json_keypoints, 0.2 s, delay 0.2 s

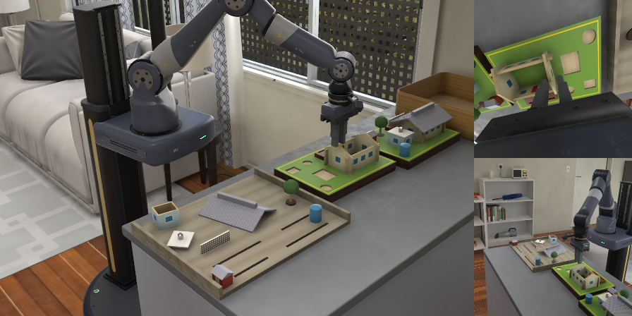R 570 246 122, 0 1 -100, -16 -99 -1, 20. Base. Camera 1328 -1075 822, -59 68 -44, 76 64 -3
{"arm": {"points": [570.1, 245.6, 242.4, 572.9, 266.0, 122.5, 566.5, 226.5, 122.3]}, "base": [0.0, 0.0, 0.000]}

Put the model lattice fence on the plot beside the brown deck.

{"arm": {"points": [564.5, 166.8, 267.8, 562.7, 187.2, 147.9, 565.1, 147.3, 147.8]}, "base": [0.0, 0.1, 0.000]}
